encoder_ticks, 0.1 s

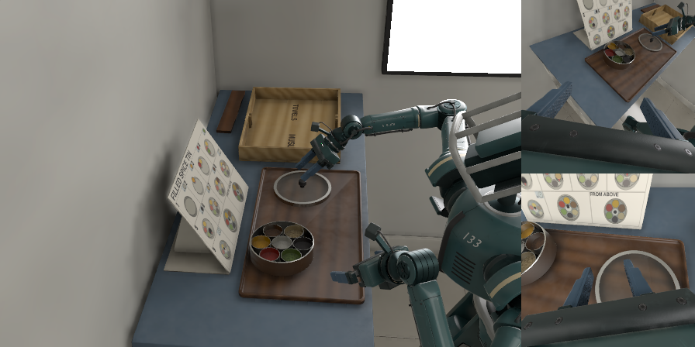R joints 76 110 -81 109 -80 37 -15, 416 -541 120, 73 6 -68, 14 -99 6, 50. L joints 71 48 -28 126 -82 83 11, 388 104 305, 35 -72 -60, -90 -44 0, 110. Torso joints 371. Base. Camera 661 1112 1257, -6 -82 -57, -100 9 -3
2911,3300,1123,3283,1140,2472,1882,50,2857,2594,1724,3481,1115,2996,2176,110,371,0,0,2048

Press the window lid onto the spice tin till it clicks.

2941,3343,1039,3255,1234,2364,1793,50,2857,2594,1724,3481,1115,2997,2176,110,371,0,0,2048
